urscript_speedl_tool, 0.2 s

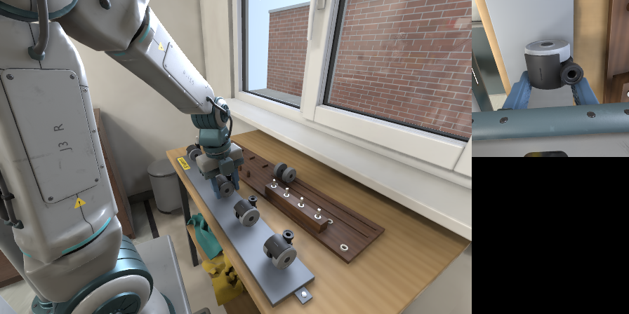R -35 361 487, 12 99 5, 87 -13 48, 49. Camera 407, -1 47 88, 100 3 0

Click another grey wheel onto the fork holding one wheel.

speedl(in_tool([-0.021, -0.004, 0.002, -0.02, 0.02, 0.00]), a=5)
rq_move(107)
